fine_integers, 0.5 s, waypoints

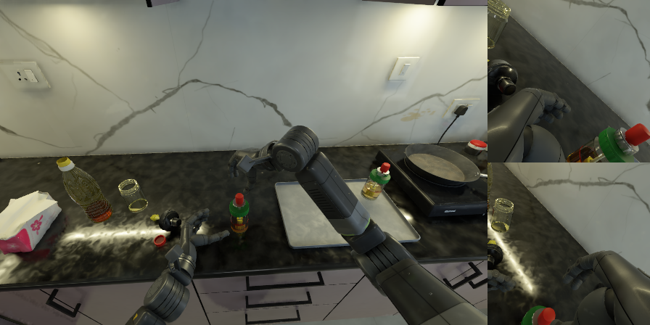R 479 -14 218, 3 22 -98, 86 49 14, 50, tips 15 14 124, 24 79 126, 6 79 125, -10 41 63, -22 40 57. L 434 66 91, 61 -76 -24, -77 -63 4, 85, tips 15 4 124, 21 -97 125, 4 -96 126, -13 -97 121, -28 -101 104. Base. Head -3 40. Camera 76 -3 625, 76 -4 -64, -5 -100 0
47857,-1414,21783,-15091,-26431,-3135,4997,1501,1412,12445,2386,7933,12564,614,7885,12525,-974,4121,6316,-2190,4039,5693,43372,6630,9066,19180,-8719,14753,8535,1489,390,12446,2130,-9667,12546,389,-9622,12567,-1273,-9688,12134,-2767,-10055,10437,0,0,0,-524,6969

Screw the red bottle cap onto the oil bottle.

48618,-3265,24351,-9886,-24680,-10544,5032,1511,1425,12443,2332,7909,12569,610,7905,12521,-973,4014,6583,-2144,3998,5814,40032,17487,11091,25736,-6503,9926,8438,1462,343,12464,2124,-9651,12533,396,-9674,12557,-1266,-9719,12114,-2756,-9562,10646,3,-3,0,-502,6952
